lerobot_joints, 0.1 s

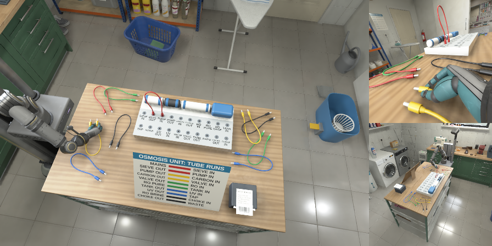R joints 45 28 17 115 65 67 -69, 432 2 9, -23 80 -55, 96 28 0, 1, tips 14 28 105, 14 48 106, 6 37 58. Torso joints 466. Base. Camera 986 -508 1191, -5 45 -89, 99 14 2
{"j1.pos": 45.4, "j2.pos": 27.6, "j3.pos": 16.8, "j4.pos": 115.4, "j5.pos": 64.5, "j6.pos": 66.6, "j7.pos": -69.2, "grip.pos": 2, "thumb_x.pos": 14.3, "thumb_y.pos": 28.3, "thumb_z.pos": 104.9, "index_x.pos": 13.9, "index_y.pos": 48.2, "index_z.pos": 106.4, "middle_x.pos": 5.6, "middle_y.pos": 36.5, "middle_z.pos": 58.5, "t1.pos": 466.3, "forward.pos": 0.0, "left.pos": 0.0, "turn_left.pos": 0.0}

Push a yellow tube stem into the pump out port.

{"j1.pos": 45.4, "j2.pos": 27.8, "j3.pos": 16.8, "j4.pos": 115.5, "j5.pos": 64.5, "j6.pos": 66.3, "j7.pos": -69.4, "grip.pos": 0, "thumb_x.pos": 15.9, "thumb_y.pos": 53.5, "thumb_z.pos": 94.0, "index_x.pos": 18.5, "index_y.pos": 21.7, "index_z.pos": 93.7, "middle_x.pos": 5.6, "middle_y.pos": 36.5, "middle_z.pos": 55.0, "t1.pos": 466.0, "forward.pos": 0.1, "left.pos": -0.1, "turn_left.pos": 0.0}
